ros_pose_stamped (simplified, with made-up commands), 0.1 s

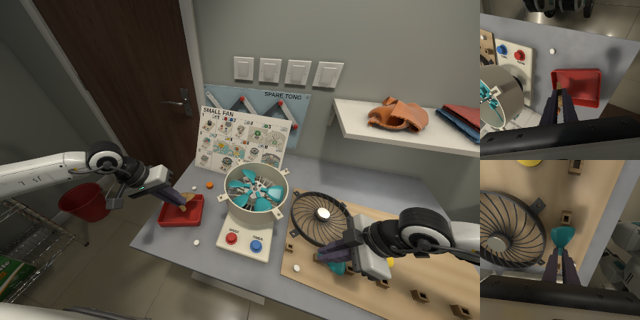R 355 -201 53, 6 34 -94, -99 17 0, 11. L 418 273 111, 22 -34 -92, -23 89 -38, 11. Base. Head 10 42. Camera 151 15 586, 73 13 -67, 18 -98 0
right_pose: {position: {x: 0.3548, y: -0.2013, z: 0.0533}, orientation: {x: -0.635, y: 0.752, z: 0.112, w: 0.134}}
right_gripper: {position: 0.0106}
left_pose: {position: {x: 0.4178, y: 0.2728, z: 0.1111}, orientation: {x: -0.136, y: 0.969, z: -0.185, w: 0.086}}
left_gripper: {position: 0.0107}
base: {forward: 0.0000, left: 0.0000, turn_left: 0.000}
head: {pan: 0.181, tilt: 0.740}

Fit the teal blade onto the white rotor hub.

right_pose: {position: {x: 0.3547, y: -0.2013, z: 0.0515}, orientation: {x: -0.635, y: 0.752, z: 0.113, w: 0.135}}
right_gripper: {position: 0.0002}
left_pose: {position: {x: 0.4106, y: 0.2924, z: 0.0917}, orientation: {x: -0.175, y: 0.960, z: -0.200, w: 0.085}}
left_gripper: {position: 0.0000}
head: {pan: 0.183, tilt: 0.739}
